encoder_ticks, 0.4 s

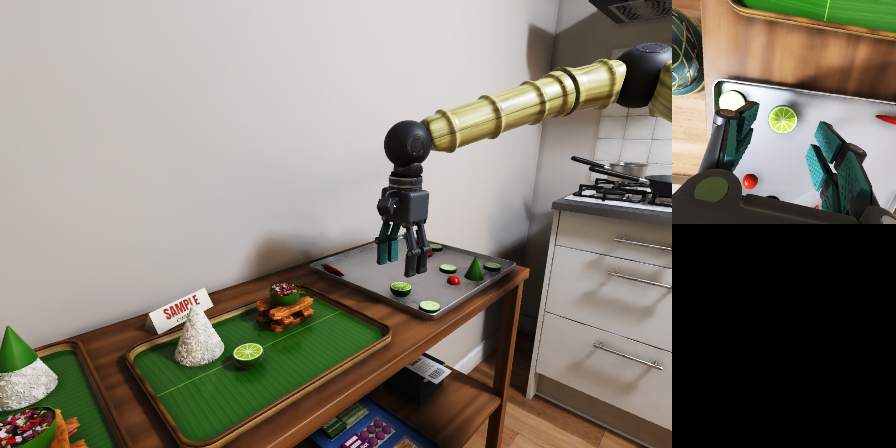R joints 131 48 46 104 -67 -73 -22, 731 -306 929, 1 0 -100, 90 -43 1, 68. Torso joints 519. Camera 490 369 1195, 49 -83 -26, -86 -50 0
3534,2598,2566,3236,1281,1218,1795,68,519

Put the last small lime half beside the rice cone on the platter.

3530,2598,2561,3239,1277,1222,1795,68,519
